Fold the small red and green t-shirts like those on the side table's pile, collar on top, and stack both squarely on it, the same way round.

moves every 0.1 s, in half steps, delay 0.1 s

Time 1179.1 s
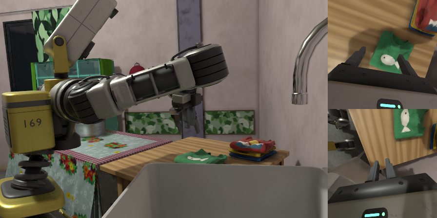C508 R520549482504598520569483570018e524499400 L527569553528591529574499433090e444511559

R480498479 L502504489501516503500
R492500493497500501500 L502502497500506500500
hold
hold
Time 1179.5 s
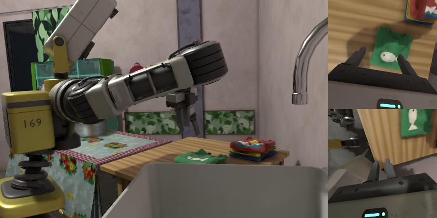C508 R515548478503599517570486571018e523497397 L528570551530592526564501423090e443511559

hold
Re506520501
Re511540504
Re512546507
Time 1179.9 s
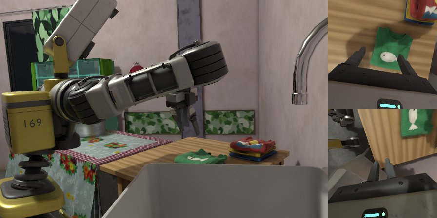C508 R515548478503599516569486571018e523499397 L528570551530592526564501423090e443511559

Re511548509
Re510548510
Re509550512
Re507548516
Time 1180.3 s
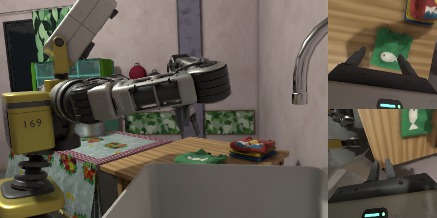C508 R516548478503599516570486571018e526509399 L528570551530592526564501423090e443511559

Re507548516
R499500502e502550520
Re502552524
Re500552523
